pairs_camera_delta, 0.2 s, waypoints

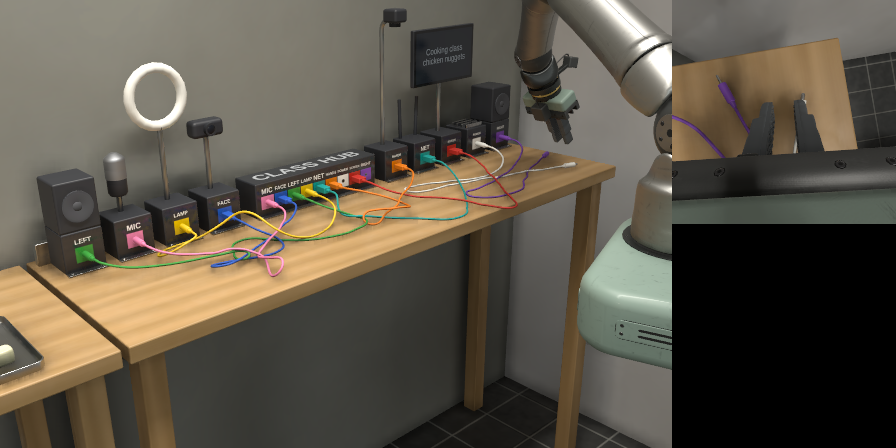R 512 -197 1707, 44 72 53, 57 24 -79, 19. Camera 497, -3 -94 -35

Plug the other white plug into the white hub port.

position x=+7 y=+15 z=-6 rotation rx=+1.0 ry=+7.0 rz=+3.9
